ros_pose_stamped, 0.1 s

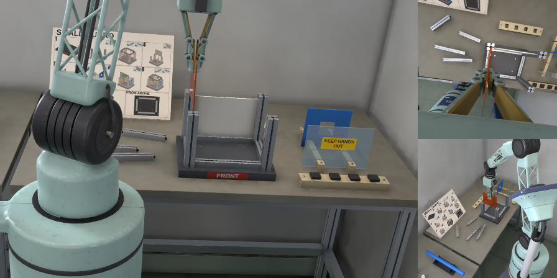R 529 -277 312, 0 -1 -100, 0 -100 1, 3. Base. Camera -1125 -116 888, 89 -12 -44, -9 -99 9
pose: {position: {x: 0.5287, y: -0.2768, z: 0.3124}, orientation: {x: 1.000, y: 0.001, z: 0.002, w: 0.004}}
gripper: {position: 0.0026}
base: {forward: 0.0000, left: 0.0000, turn_left: 0.000}

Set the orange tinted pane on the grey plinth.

pose: {position: {x: 0.5289, y: -0.2772, z: 0.3054}, orientation: {x: 1.000, y: 0.001, z: 0.003, w: 0.001}}
gripper: {position: 0.0000}
base: {forward: 0.0001, left: 0.0002, turn_left: 0.000}
